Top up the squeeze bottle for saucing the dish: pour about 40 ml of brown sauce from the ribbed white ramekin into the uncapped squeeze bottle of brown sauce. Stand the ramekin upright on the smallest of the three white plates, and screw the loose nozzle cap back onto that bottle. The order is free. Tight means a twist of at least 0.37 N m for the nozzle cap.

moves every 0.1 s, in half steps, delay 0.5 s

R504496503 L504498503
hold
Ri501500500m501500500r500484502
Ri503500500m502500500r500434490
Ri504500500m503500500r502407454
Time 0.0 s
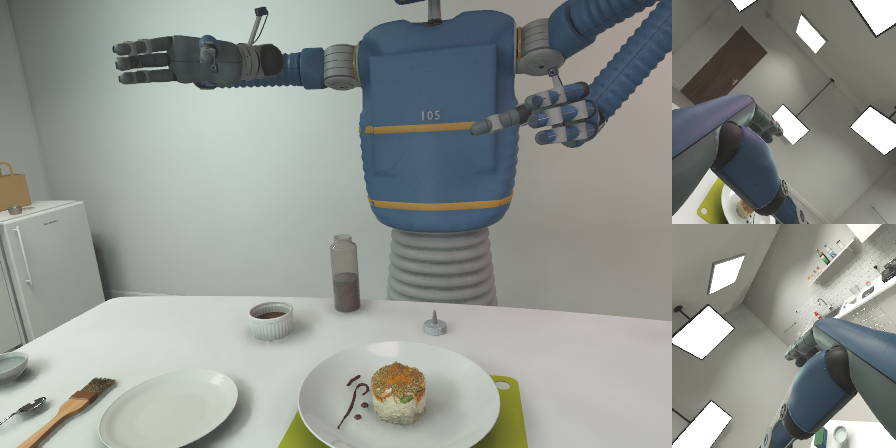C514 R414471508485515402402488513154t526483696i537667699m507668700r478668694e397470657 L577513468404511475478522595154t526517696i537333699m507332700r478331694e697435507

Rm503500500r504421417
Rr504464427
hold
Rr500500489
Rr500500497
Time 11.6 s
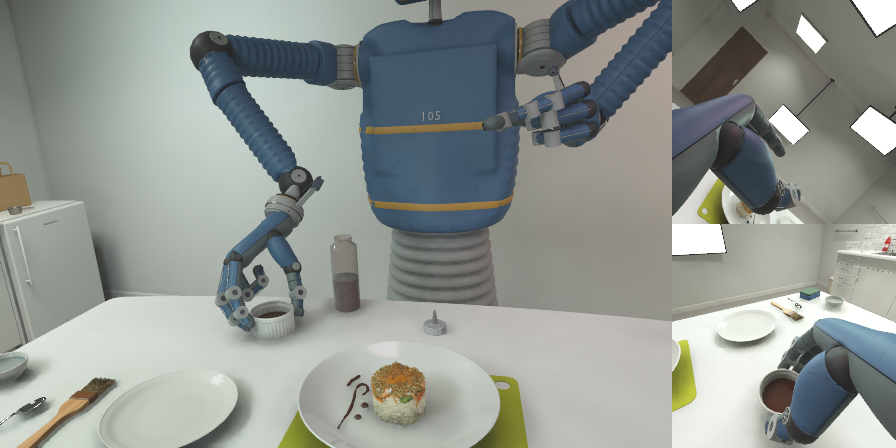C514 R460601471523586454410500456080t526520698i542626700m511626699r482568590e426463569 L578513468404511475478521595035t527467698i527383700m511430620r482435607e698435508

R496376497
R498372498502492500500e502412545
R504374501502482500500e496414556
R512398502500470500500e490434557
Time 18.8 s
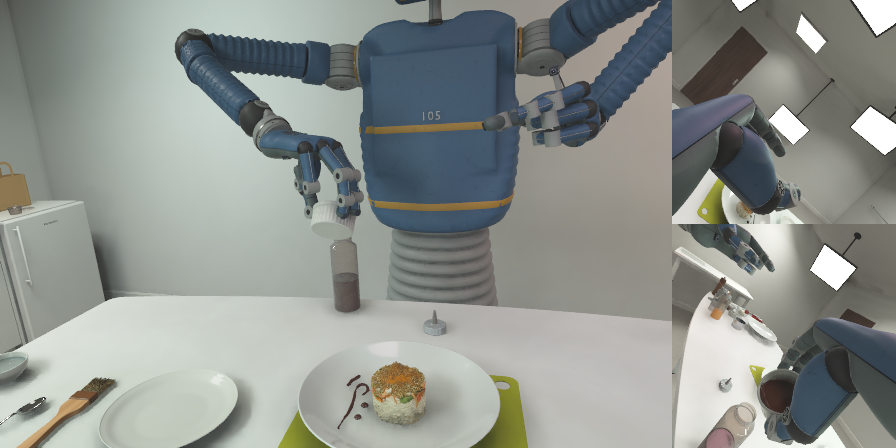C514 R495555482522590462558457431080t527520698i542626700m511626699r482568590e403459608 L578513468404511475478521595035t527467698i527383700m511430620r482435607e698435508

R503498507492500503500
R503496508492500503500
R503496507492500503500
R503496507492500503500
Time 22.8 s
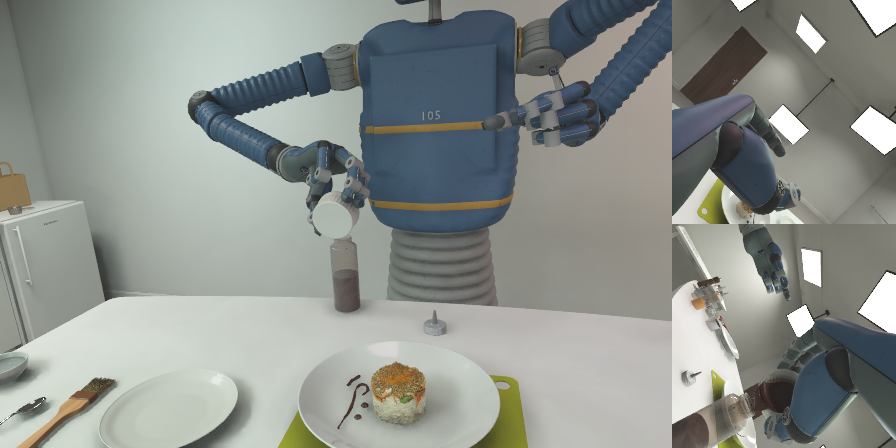C514 R497555489506556417568437463080t527520698i542626700m511625699r482568590e399499631 L578513468404511475478521595035t527467698i527383700m511430620r482435607e697435508

hold
R501498504
hold
hold
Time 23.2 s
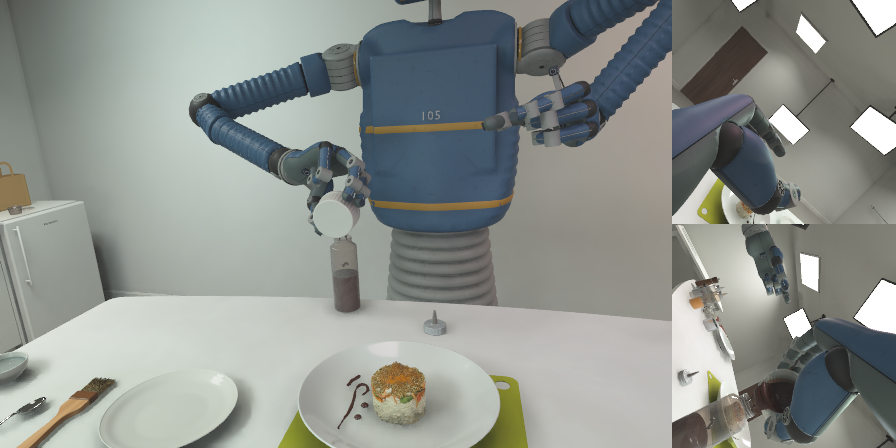C514 R497555489506552415569436466080t527520698i542626700m511625699r482568590e400501632 L578513468404511475478521595035t527467698i527383700m511430620r482435607e697435508

Rt500518498i499491499m500491498r500501500
hold
R502494502
hold
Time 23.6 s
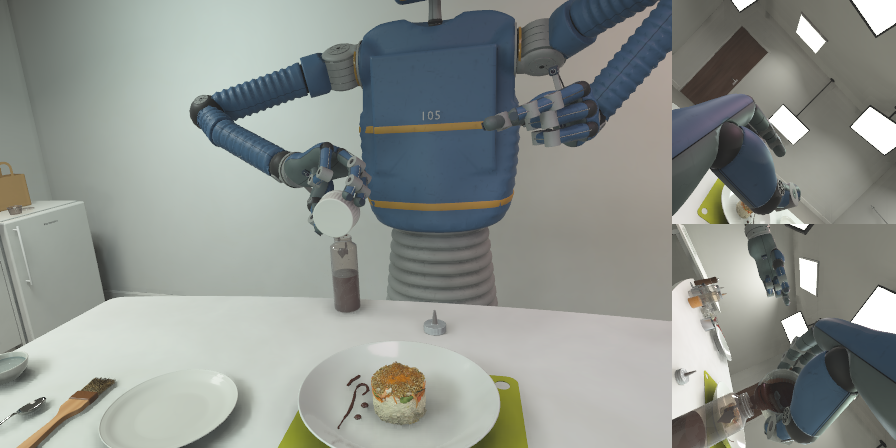C514 R497554489505549413570436468080t527520698i542626700m511625699r482568590e400502632 L578513468404511475478521595035t527467698i527383700m511430620r482435607e697435508

R502496502498500502500
R501496504495500503500
R501498506493500503500
R503496507492500503500
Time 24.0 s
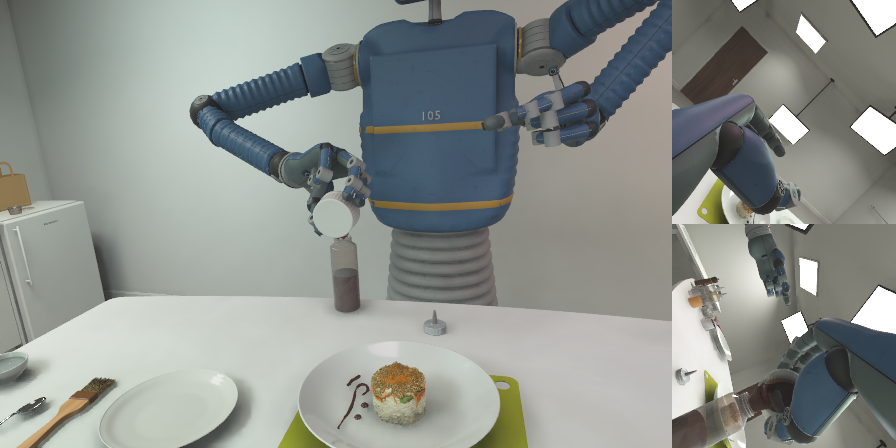C514 R497555489505549413570436468080t527520698i542626699m511625699r482569590e400502632 L578513468404511475478521595035t527467698i527383700m511430620r482435607e697435508

R503498507
R503496505494500501500
R501498504494500501500
R501498504493500503500
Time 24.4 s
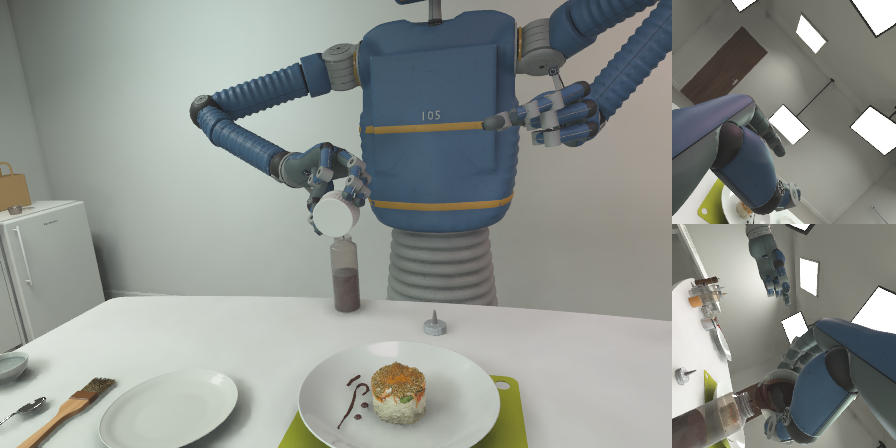C514 R497555489505548413570436468080t527520698i542626699m511625699r482569590e400502632 L578513468404511475478521595035t527467698i527383700m511430620r482435607e697435508

R501498506493500503500
R503496507493500503500
hold
hold
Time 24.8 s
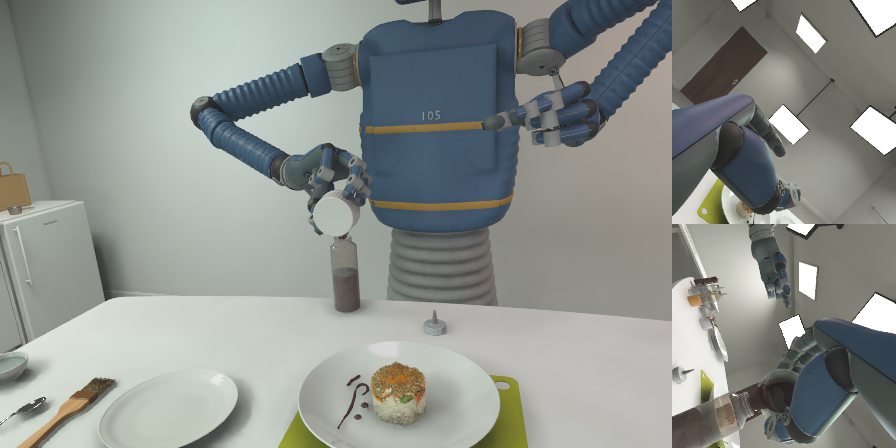C514 R497554490504545411571436471080t527520698i542626699m511625699r482569590e400503632 L578513468404511475478521595035t527467698i527383700m511430620r482435607e697435508

hold
hold
R502496502498500500500
R501496504496500501500
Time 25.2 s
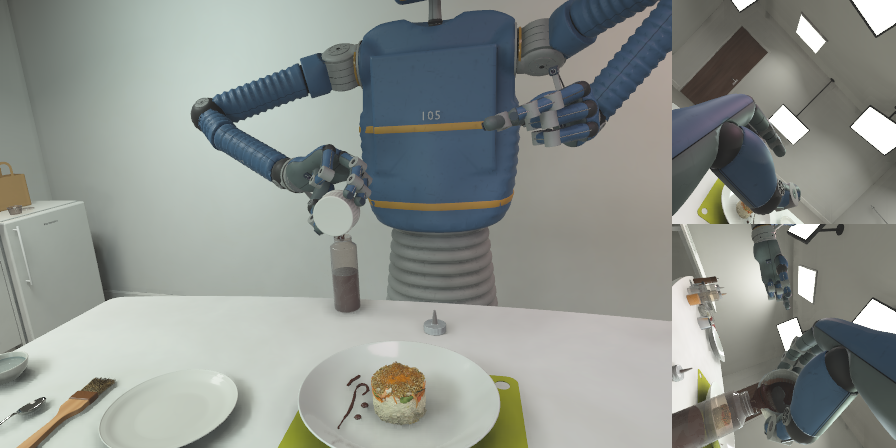C514 R497554490503541409572436474080t527520698i542626699m511625699r482569590e400504632 L578513468404511475478521595035t527467698i527383700m511430620r482435607e697435508

hold
R501496504496500501500
R501496504496500501500
R501496504496500501500
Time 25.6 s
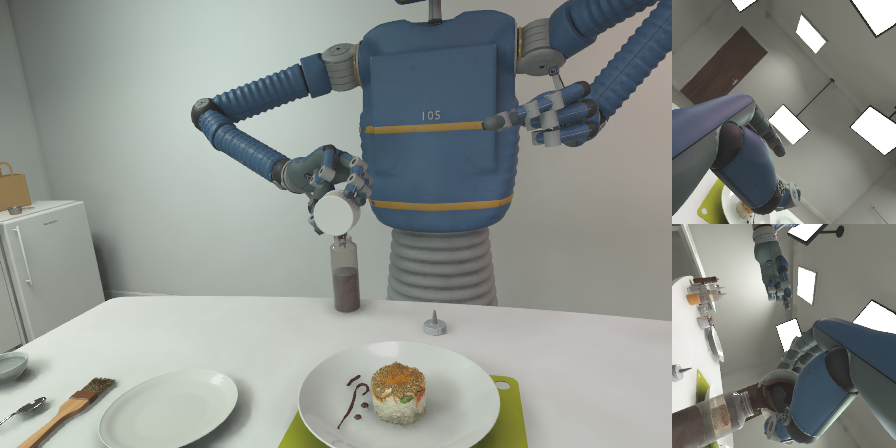C514 R498554490503540409572436474080t527520698i542626699m511625699r482569590e400504632 L578513468404511475478521595035t527467698i527383700m511430620r482435607e697435508

R501496504496500501500
R501498504496500501500
hold
hold
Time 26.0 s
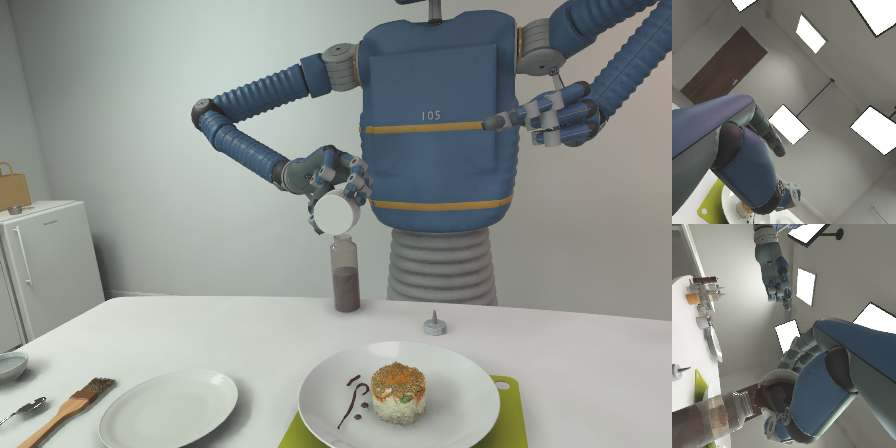C514 R498554491503539408572436475080t527520698i542626699m511625699r482569590e401504632 L578513468404511475478521595035t527467698i527383700m511430620r482435607e697435508

hold
hold
R499494496513500496500
R495492489527500492500
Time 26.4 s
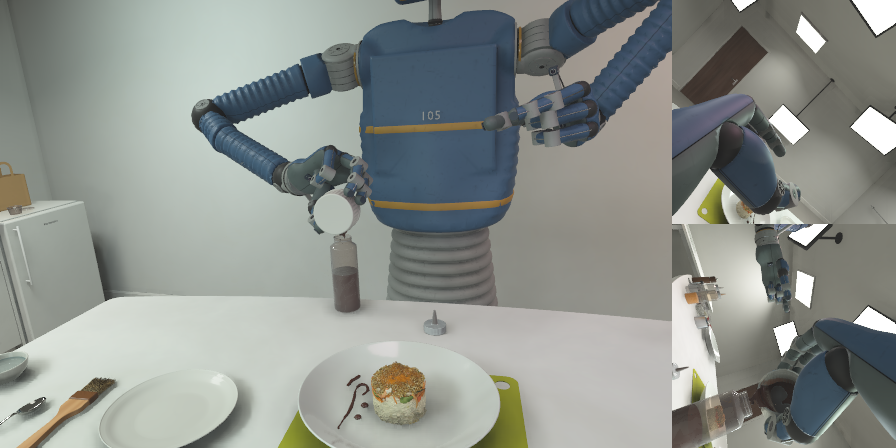C514 R498554491503536407573436477080t527520698i542626699m511625699r482569590e401505632 L578513468404511475478521595035t527467698i527383700m511430620r482435607e697435508

R494490483536500487500
R496488485540500488500
R496490485538500485500
R496490485538498485500e494452471
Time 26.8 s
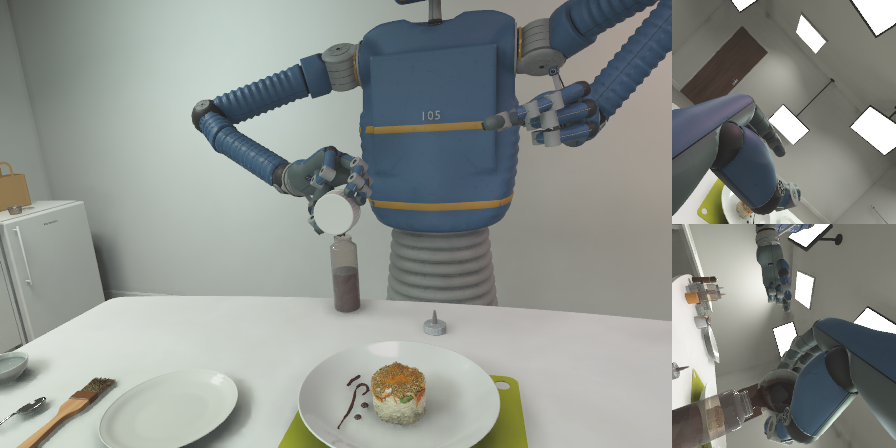C514 R498554491503536407573436477080t527520698i542626699m511625699r482569590e401505632 L578513468404511475478521595035t527467698i527383700m511430620r482435607e697435508

R496490487538498485500e497448465
R496488487538500487500e498438457
R498488488536500487500e499430453
R498488488534500489500e504420444
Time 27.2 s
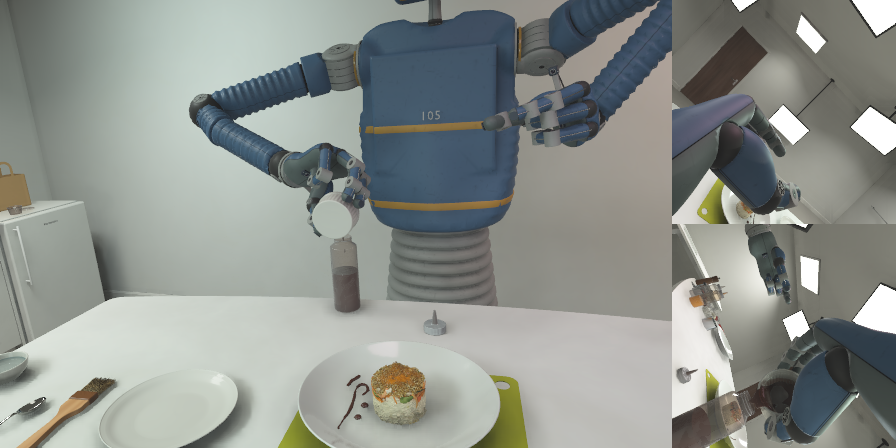C514 R497555488505553415569437465080t527520698i542626699m511625699r482569590e400500631 L578513468404511475477521595035t527467698i527383700m511430620r482435607e697435508

R498488488534500489500e509414439
R494488485534500491500e513406437 Le496500497
R494490483536500489500e520400430
R491488478536500489500
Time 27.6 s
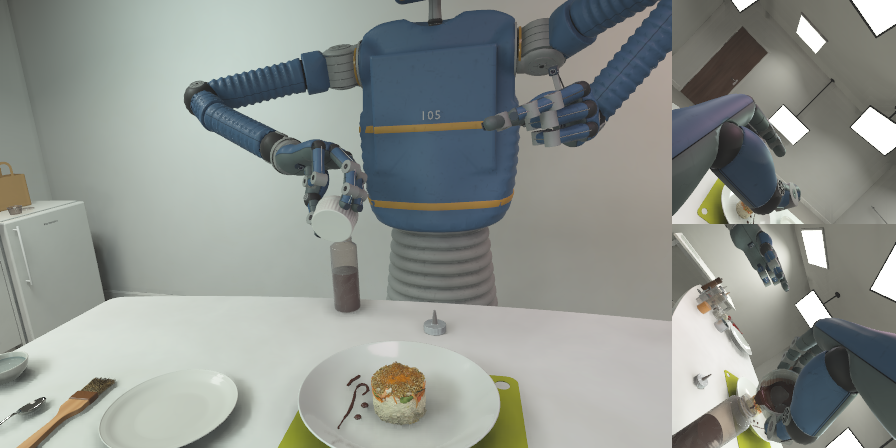C514 R496556486511571431564441450080t527520698i542626699m511625699r482569590e399490626 L578513468404511475477521595035t527467698i527383700m511430620r482435607e697435508

R492486475538502489500
R491484477540502490500
R491486478542502490500
R489488478544502490500
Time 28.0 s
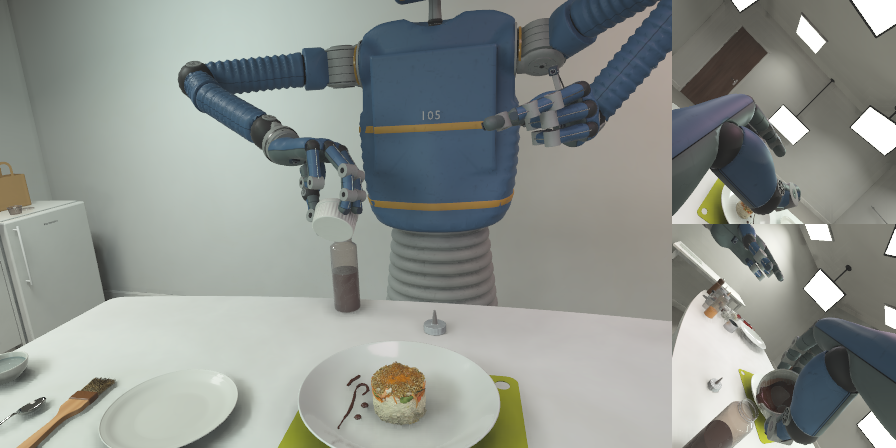C514 R496555485517583447560449439080t527520698i542626699m511625699r482569590e399476617 L578513468404511475477521595035t527467698i527383700m511430620r482435607e697435508

R489488476544502490500
R490490474544502490500
R490494472544500490500
R490498472544500490500
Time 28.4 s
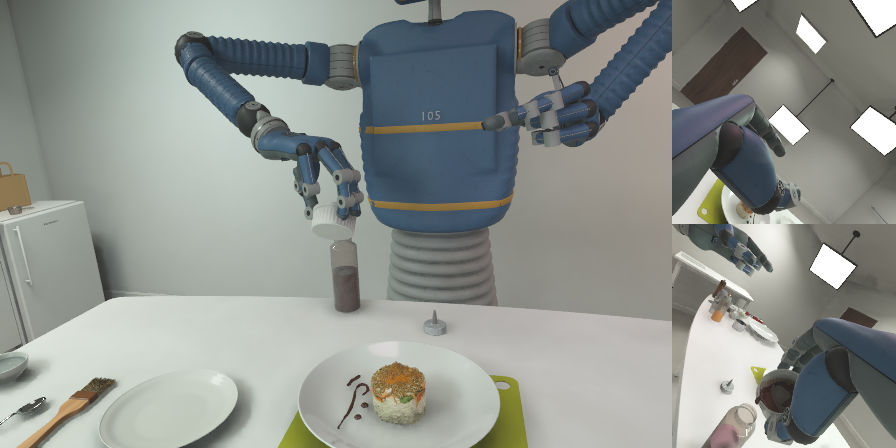C514 R495555481525591467557459429080t527520698i542626699m511625699r482569590e405456605 L578513468404511475477521595035t527467698i527383700m511430620r482435607e698435508

R486500468544500490500
R476502456542500492500
R460504442537502493500
R440506425525506496500
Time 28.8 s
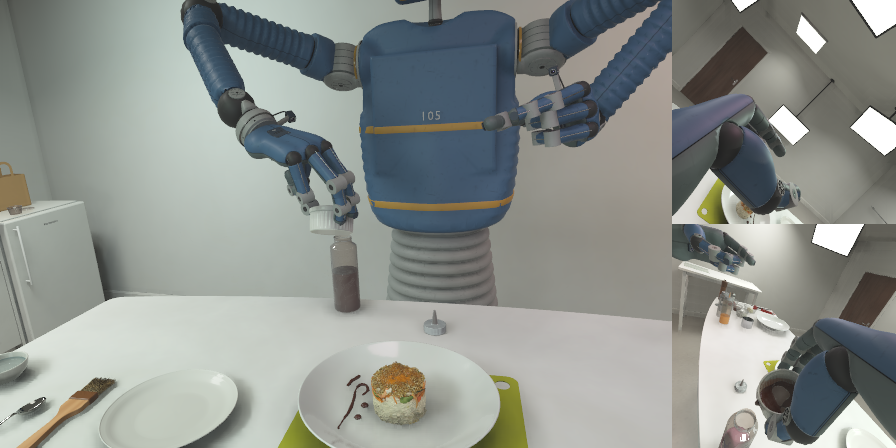C514 R494554478534594491554473420080t526520698i542626699m511625699r482569590e418437590 L578513468404511475477521595035t527467698i527383700m511430620r482435607e698435508

R429510421512514500500
R426518427504528503500
R437520444500534502500
R462514470498526502500
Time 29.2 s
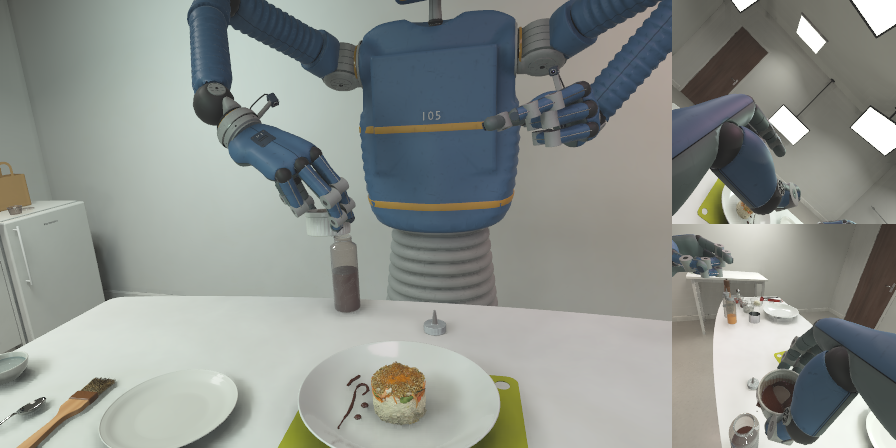C514 R491553474541590516553491416080t526520698i542626699m511625699r482569590e434432572 L578513468404511475477521595035t527467698i527383700m511430620r482435607e698435508

hold
hold
hold
R500498502
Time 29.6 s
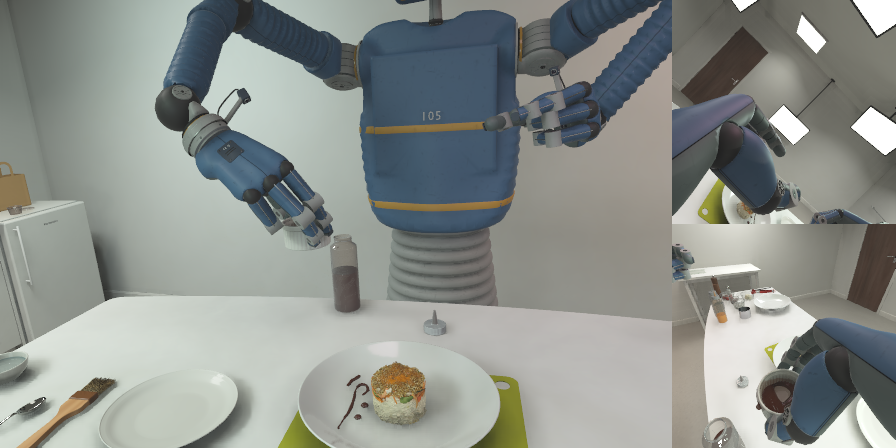C514 R480555460545586525548500412080t526520698i542626699m511625699r482569590e441441561 L578513467404511475477521595035t527467698i527383700m511430620r482435607e698435508

R492500497498506502500 L500498502
R480510485500520502500
R467518475500534500500
R460524468500544500500
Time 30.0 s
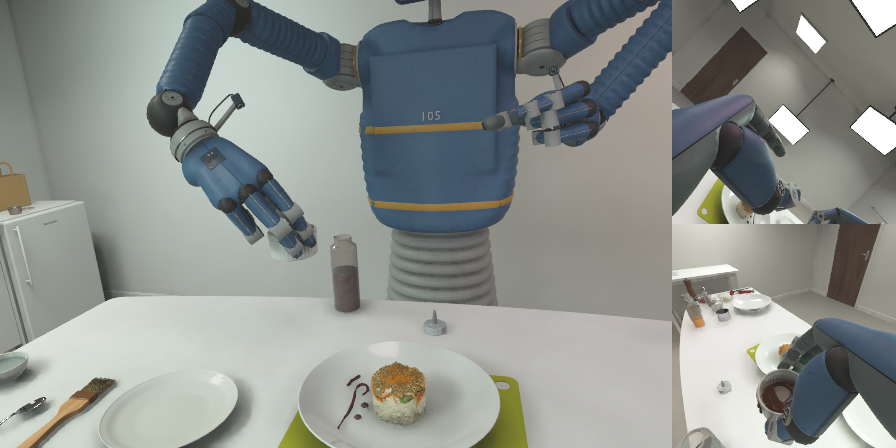C514 R476557455547586519538500407080t526520698i542626699m511625699r482569590e440443561 L578513468404511475478521595035t527467698i527383700m511430620r482435607e698435508

R457524465498546500500
R457524465498546500500
R458524466498546500500
R460526466500546502500
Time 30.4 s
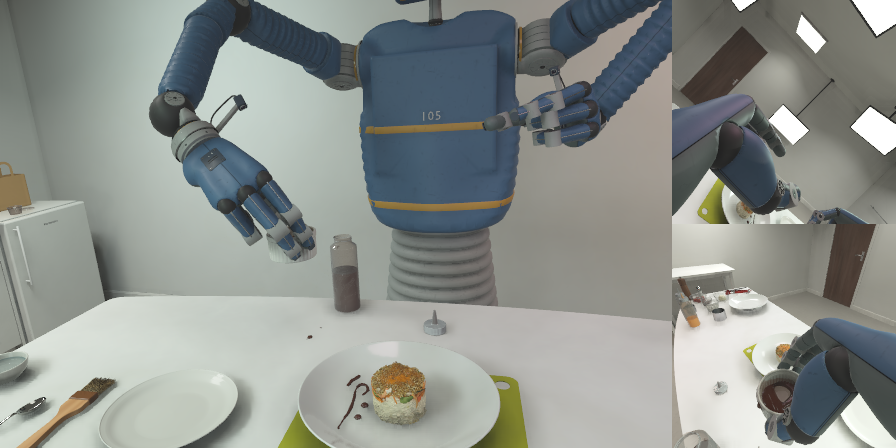C514 R475558454547587517534500406080t526520698i542626699m511625699r482569590e439442562 L578513468404511475478521595035t527467698i527383700m511430620r482435607e698435508

R460526466500546502500
R460524466500546502500
R460524466498544502500
R460524466498544502500
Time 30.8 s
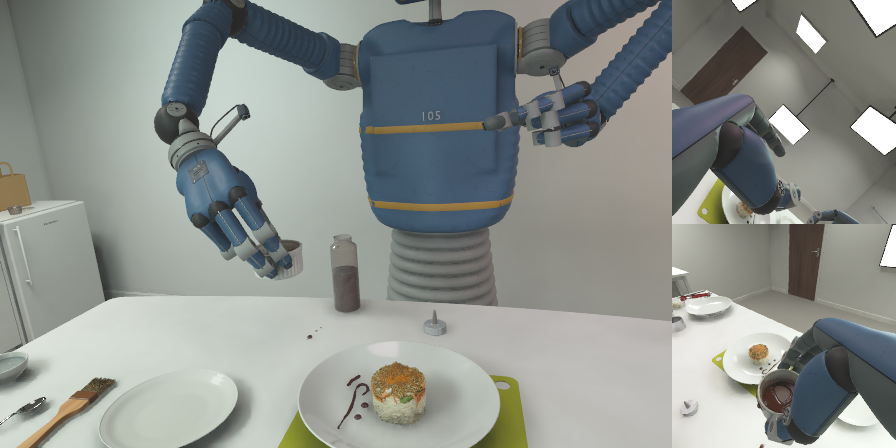C514 R468562446550586504508500400080t526520698i542626699m511625699r482569590e437443564 L578513468404511475478521595035t527467698i527383700m511430620r482435607e698435508

R460526466498546502500t502518499m499491499
R461524464498546502500
R463526464500546502500
R465526465500544502500
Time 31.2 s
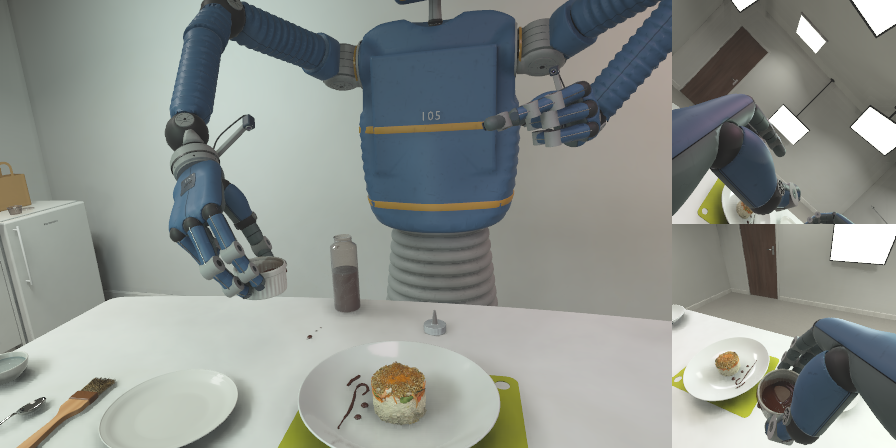C514 R461568439550586490480501402080t526520698i542626699m511625699r482569590e436444564 L578513468404511475478521595035t527467698i527383700m511430620r482435607e698435508

R465524463500546502500e539538457
R463526464500546502500e543542454
R465526465500546500500e552544449
R465526465498544502500e563544444
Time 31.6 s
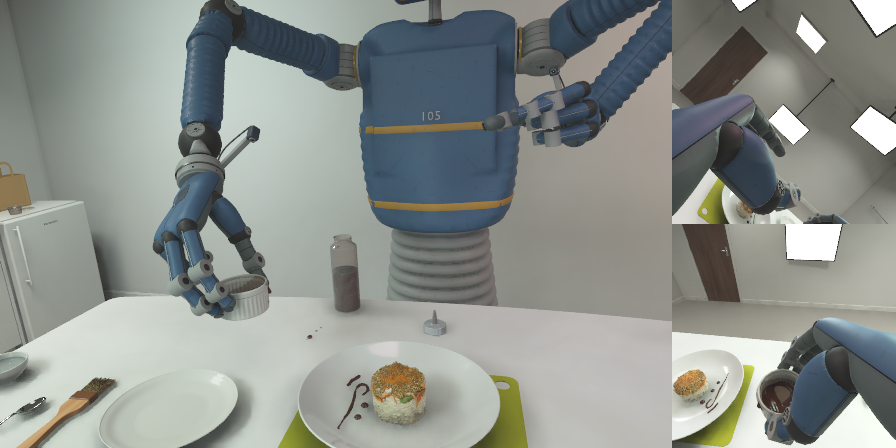C514 R454572431545586477454500411080t526520698i541626699m511625700r482569590e435448563 L578513468404511475478521595035t527467698i527383700m511430620r482435607e698435508

R465526465498544502500e571548440
R465524463497544504500e578554438
R467522465500544502500e577560442
R470520467499542504500e572570448
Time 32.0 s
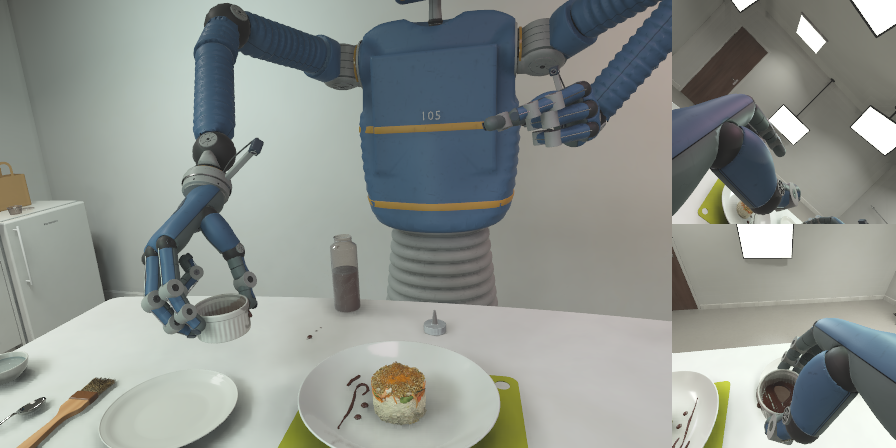C514 R448577424538587467434501425080t526520698i541626699m511625700r482569590e439452559 L578513468404511475477521595035t527467698i527383700m511430620r482435607e698435508

R476518472499538504500
R479516475499534504500
R481512479500528502500
R483510481498524502500
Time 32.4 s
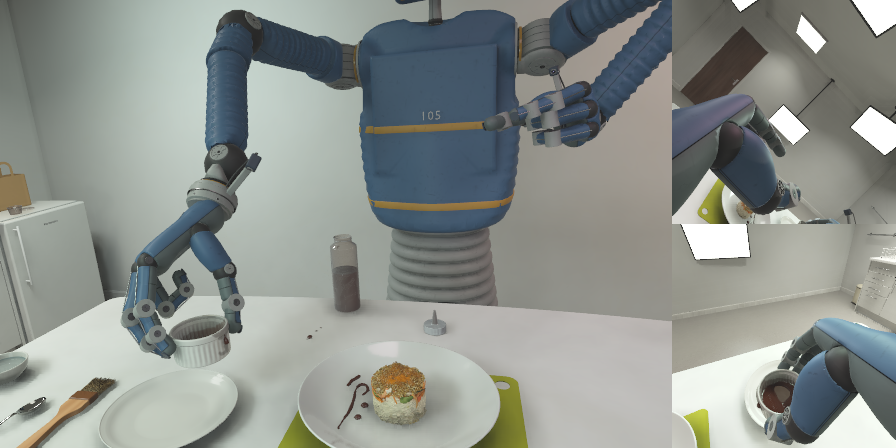C514 R440583416527586457415501448080t526520698i541626699m511625700r482569590e449458551 L578513468404511475477521595035t527467698i527383700m511430620r482435607e698435508

R484508488498520502500
R491504495
hold
hold
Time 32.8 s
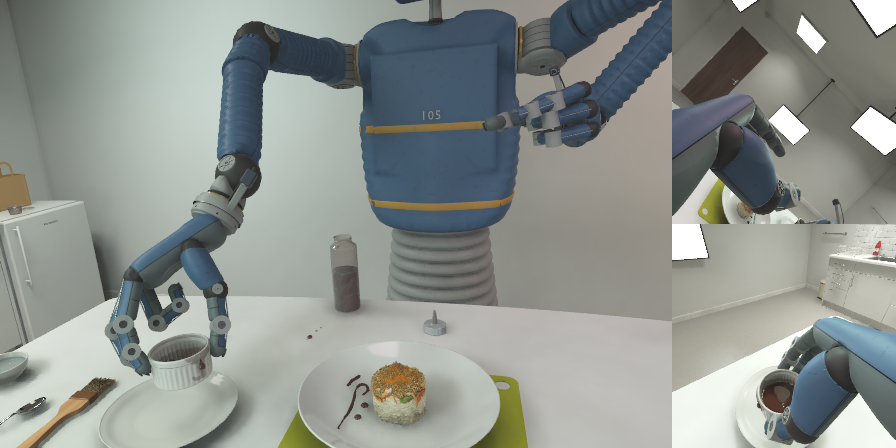C514 R434587409516587453405501469080t527520698i541626699m511625700r482569590e458466544 L578513468404511475477521595035t527467698i527383700m511430620r482435607e698435508

hold
hold
R501512506
R501530506
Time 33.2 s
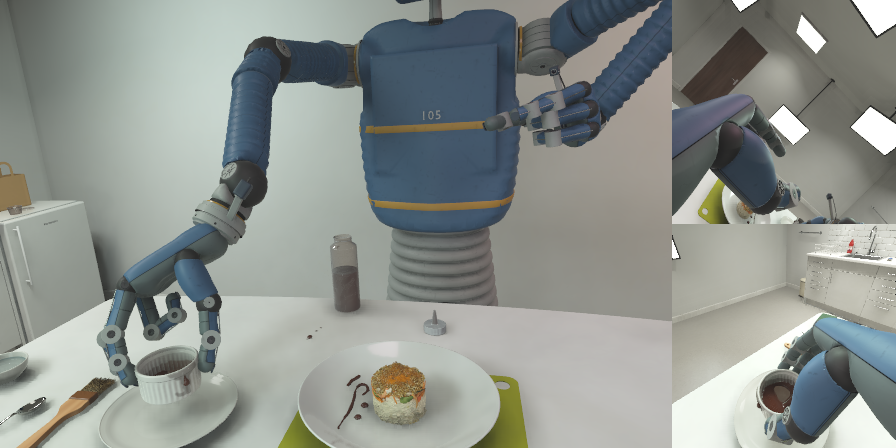C514 R432589406510587452402501481080t527520698i541626699m511625700r482569590e464475541 L578513468404511475477521595035t527467698i527383700m511430620r482435607e698435508

R501540508
R499534506498500502500
R497524508
R499516508
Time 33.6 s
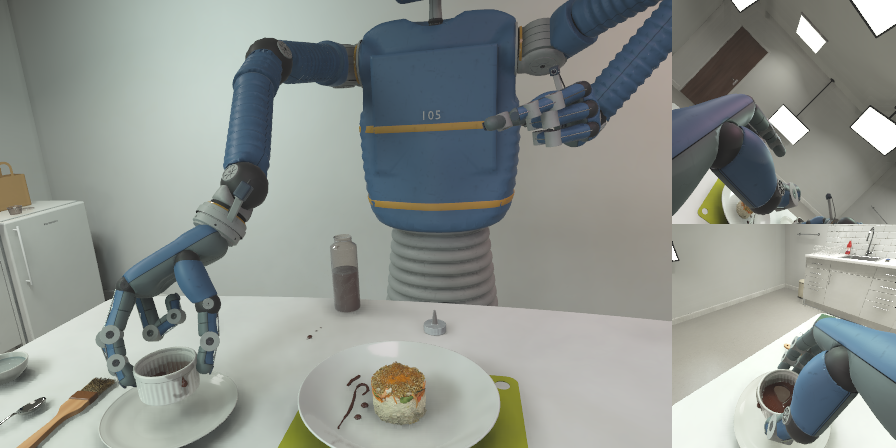C514 R431589406509587451402500482080t527520698i541626699m511625700r482569590e464475541 L578513468404511475478521595035t527467698i527383700m511430620r482435607e698435508

R501512508
R501508506
R501502506
hold
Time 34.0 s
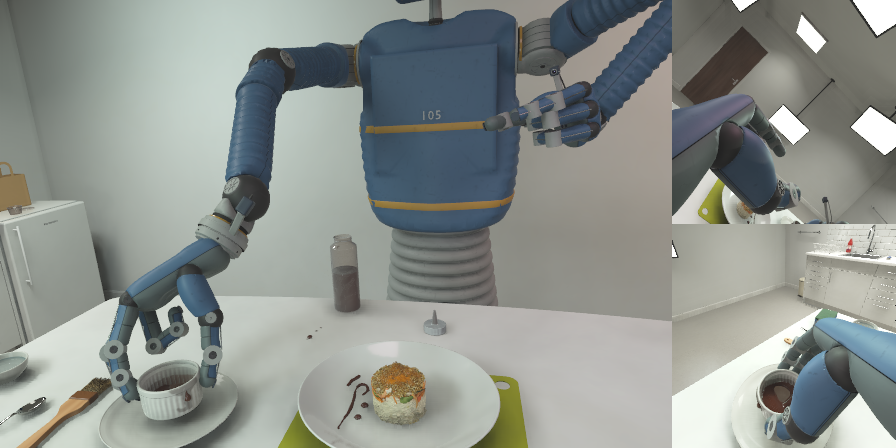C514 R431595406510587451402501482080t527520698i541626699m511625700r482569590e465481541 L578513468404511475478521595035t527467698i527383700m511430620r482435607e698435508

hold
Rt501513499i500493500m500493499
Rt500504500i500498500m500498500
Rt500499500i500501500m500501500
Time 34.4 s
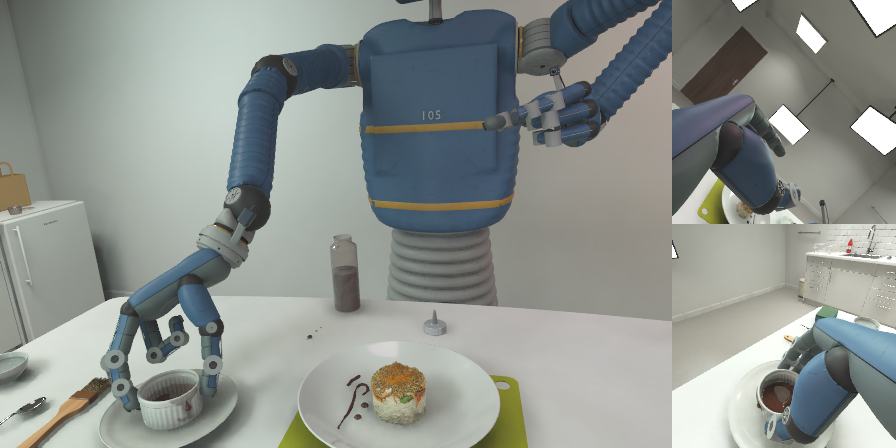C514 R431600406509587451402500482080t527520698i541626699m511625700r482569590e466485541 L578513468404511475478521595035t527467698i527383700m511430620r482435607e698435508

Rt500498500i500502500m500502500
Rt500497500i500503500m500503500
Rt500496500i500504500m500504500
Rt500492500i500509500m500511500r500497507
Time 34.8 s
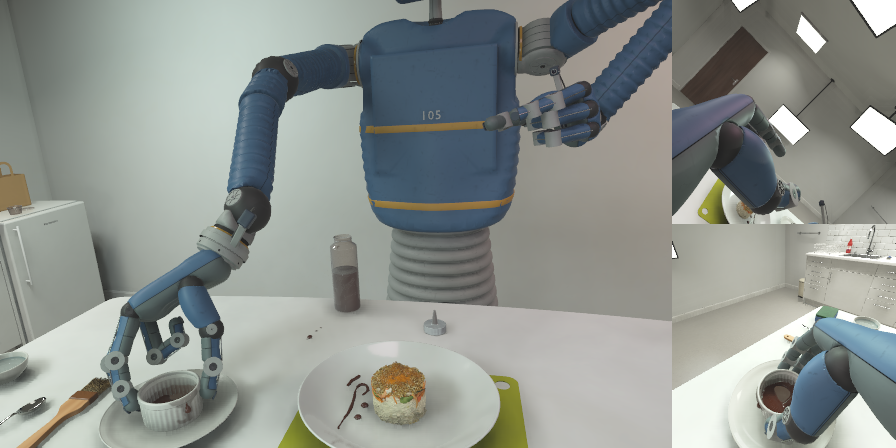C514 R431600406509587451402500482080t527520698i541626700m511625700r482569590e467485541 L578513468404511475478521595035t527467698i527383700m511430620r482435607e698435508

R501496508t500495500i500508500r500495510
Rr500497512
Rr500499509
Rt500501500r500500506
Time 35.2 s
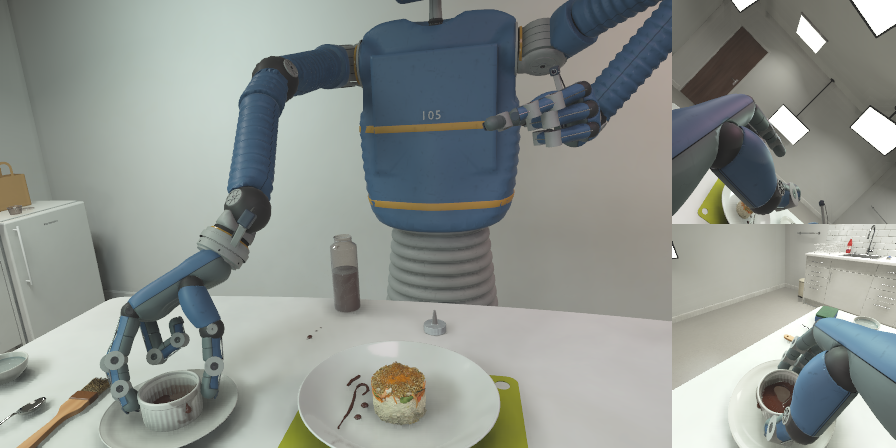C514 R431600406509587451402500482085t527517698i542628700m511627700r482569590e467485541 L578513468404511475478521595035t527467698i527383700m511430620r482435607e698435508

hold
Rr500500502
hold
hold
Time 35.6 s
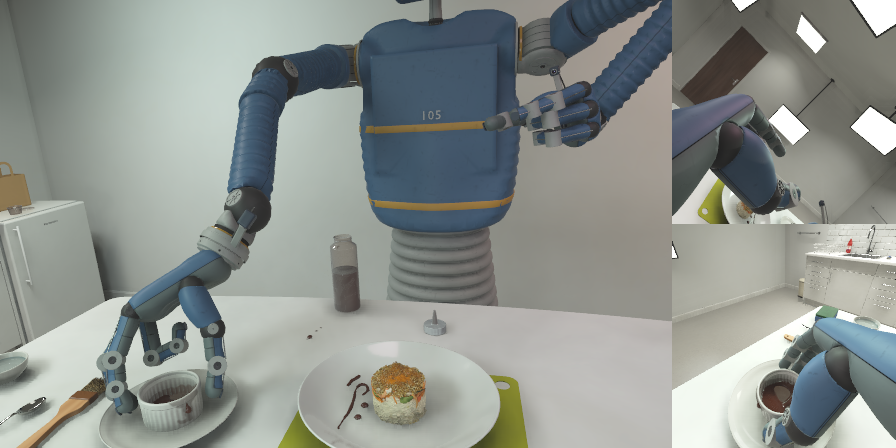C514 R431600406509587451402500482100t526511698i542637700m511638700r482565600e467485541 L578513468404511475478521595035t527467698i527383700m511430620r482435607e698435508

hold
hold
R501494508
R501494510
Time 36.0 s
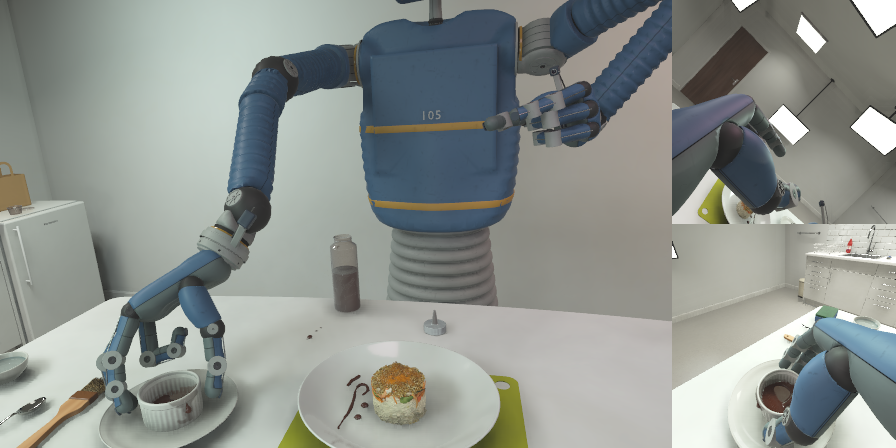C514 R431600406509587451402500482100t526512698i542637700m511638700r482565606e466485541 L578513468404511475478521595035t527467698i527383700m511430620r482435607e698435508

hold
hold
hold
hold
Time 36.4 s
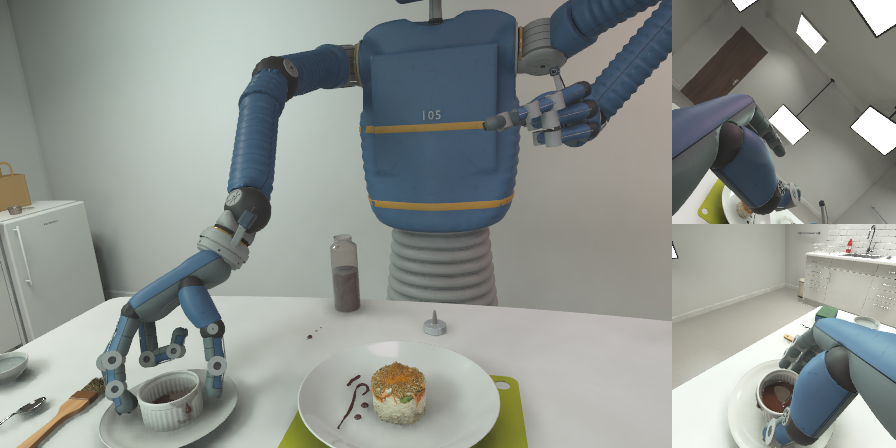C514 R431600406509587451402500482100t526512698i542637700m511638700r482565606e466485541 L578513468404511475478521595035t527467698i527383700m511430620r482435607e698435508

R501474506 L493520507505496495500
R499452506 L485542508510492487500
R499428506 L480560511512488484500
R501418510t500503500i500497500m500497500 L478564511513488482500
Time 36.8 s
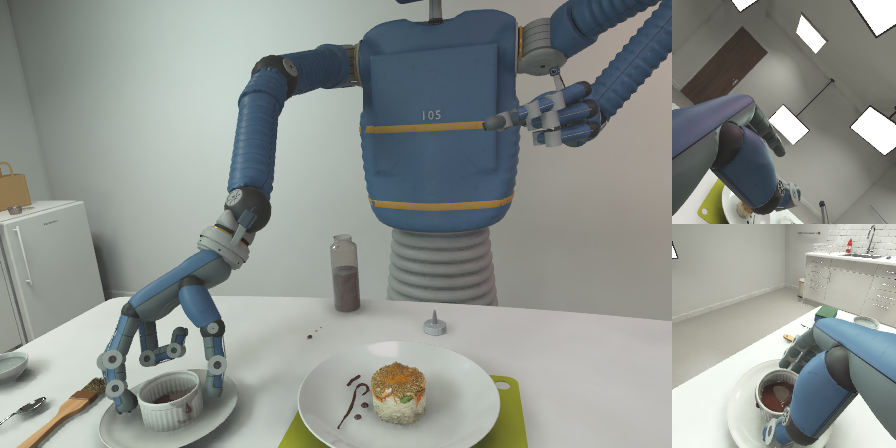C514 R431600406509587451402500482100t526512698i542637700m511638700r482565606e466484541 L578513468404511475478521595035t527467698i527383700m511430620r482435607e698435508

R506416529498498498500t500507500m500497499r500500499 L480564511513488482500
R511418550496496497500t500503500m500497500r500500501 L480560509513490482500
R517438579493492495500t500502500i500498500m500498500r500499500 L480558509512490484500
R520464600491490493500t500510500i500494500m500494500r500500497 L480556509512490484500
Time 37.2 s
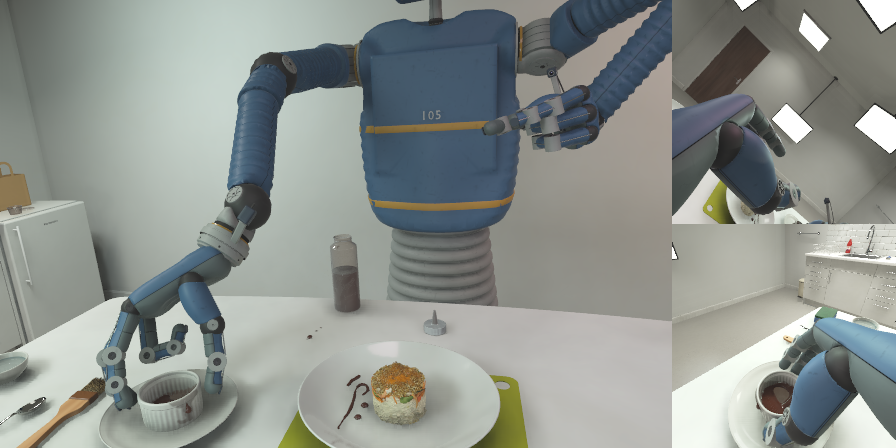C514 R431599406509586450402500482100t526512698i542637700m511638700r482565606e465481541 L578515468404513474477520595035t527467698i527383700m511430620r482435607e696435506

R523490619489488490500t500503500i500498500m500498500r500500499 L480558509512490484500
R526504629489488490500t500512499i500494500m500494499r500501497 L478560509513488482500
R527510633489488490500t500495500i500501500m500501500r500500502 L477564509515488482500
R529510634488486488500t500495500 L477564509515488480500
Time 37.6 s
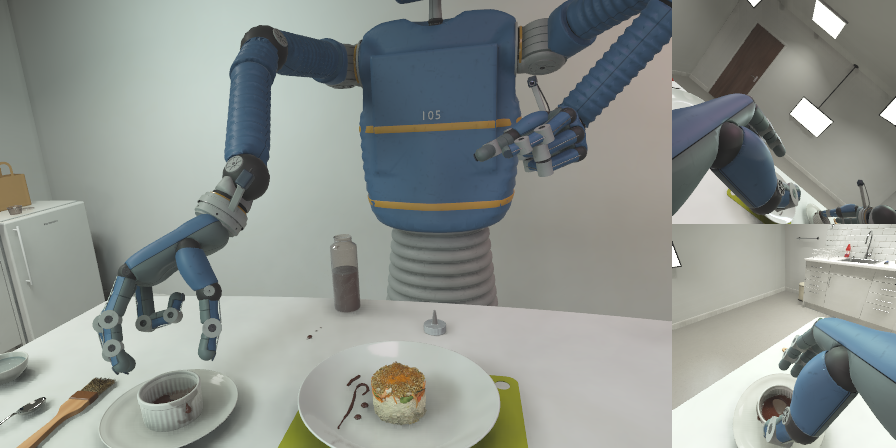C514 R431583409509585448402499482092t527517698i542635700m511635699r482565606e461465543 L574529469409526468471515595035t527467698i527383700m511430620r482435607e686439500

R529510634488486488500e392514587 L479564507515488482500
R531508632488484488500 L481564507513488480500
R536506630486484488500 L481564507513488482500
R538506629486484488500 L479564507513488482500
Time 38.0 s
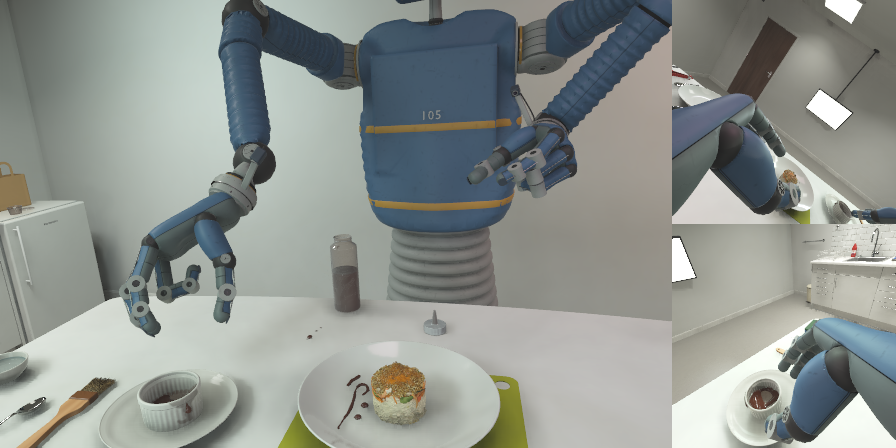C514 R436578427514581442403499476082t527523698i542631700m511631699r482565604e449449552 L571540469414537465466510593035t527467698i527383700m511430620r482435607e676442496

R544508626484484488500 L479566507515488482500
R555508621484484488500 L481566507515490480500
R566506615482482487500 L481564505515490482500
R575506608482482487500 L483560506513490482500
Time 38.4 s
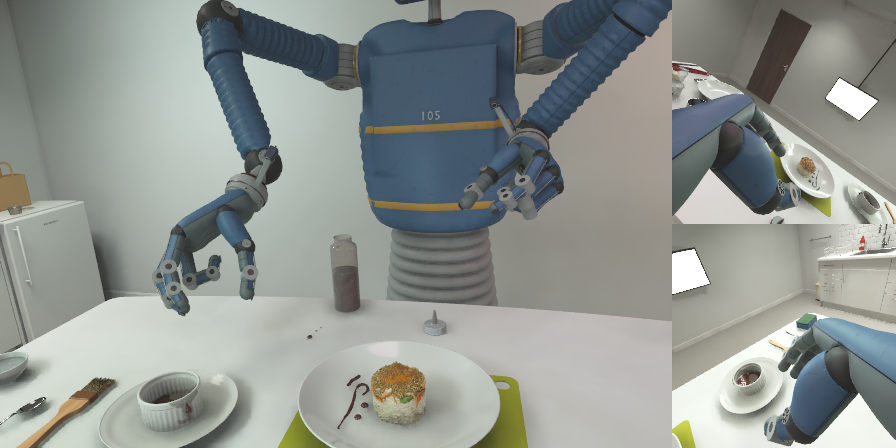C514 R440579447520576438405500470087t527519698i542631700m511632700r482565606e431448567 L568551470421548462461507592035t527467698i527383700m511430620r482435607e664446492

R582508605482482487500 L485558504512490484500
R586508601481482489500 L485552504512490484500
R585506599481484489500e471574546 L488548502512492486500
R581506595481484489500 L487544504510492487500
